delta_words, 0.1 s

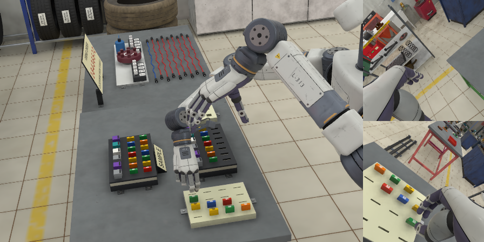R -44 988 1326, 1 100 0, 13 0 -99, 15, tips 15 32 124, 24 62 126, 7 62 125, -10 40 66, -21 39 59. L 37 557 983, 0 100 0, 100 0 3, 96, tips 15 12 123, 21 -106 124, 4 -106 125, -13 -107 122, -28 -104 102. Base. Camera 1922, -4 49 87, 100 8 0

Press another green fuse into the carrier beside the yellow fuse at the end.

R left 1 down 27 near 3 tipaway 0 open 1t500500500i500500500m500500500r500500500l501500500 L up 1 away 1 tipaway 0 B500500500
